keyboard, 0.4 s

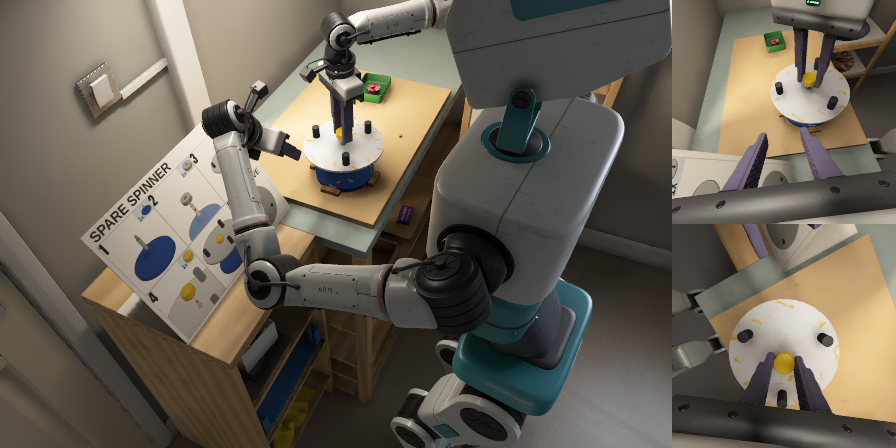R -23 786 1005, 0 100 0, -48 0 88, 32. L -156 752 906, 28 77 58, 90 0 -44, 53. Base. Camera 1783, -4 74 67, 100 5 0

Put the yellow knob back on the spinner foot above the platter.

R> f11 x14 L> a1
